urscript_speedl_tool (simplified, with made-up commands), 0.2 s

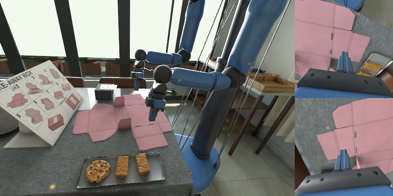R -49 394 841, -9 99 -7, 29 -5 -96, 0. L 48 394 519, -11 99 1, 29 5 -96, 0. Base. Camera 489, 3 48 88, 100 -7 0

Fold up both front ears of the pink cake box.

right: speedl(in_tool([0.202, -0.083, 0.034, 0.17, 0.11, -0.01]), a=5)
right: rq_move(255)
left: speedl(in_tool([0.197, 0.086, 0.034, -0.15, 0.10, 0.01]), a=5)
left: rq_move(255)
set_base([0.000, 0.000, 0.00])
